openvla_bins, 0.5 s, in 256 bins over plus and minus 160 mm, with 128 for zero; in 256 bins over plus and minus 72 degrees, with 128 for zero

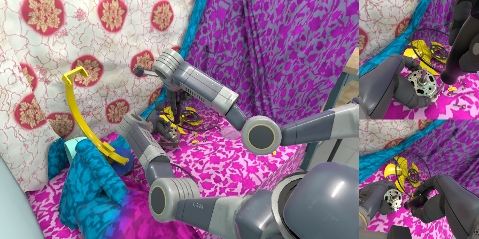R -12 -39 871, 3 83 56, 25 -55 80, 20, tips 16 28 124, 24 63 125, 6 64 125, -10 43 56, -21 38 54. L -43 53 972, 63 51 59, 28 56 -78, 68, tips 16 -5 125, 24 -88 126, 6 -89 125, -10 -43 56, -22 -41 51. Camera 675, -2 -81 -59

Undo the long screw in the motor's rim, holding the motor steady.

128 129 127 126 43 66 14 128 128 128 128 128 128 128 128 128 128 128 128 128 128 128 128 128 128 128 128 128 141 128 128 128 128 128 128 128 128 128 128 128 128 128 128 128
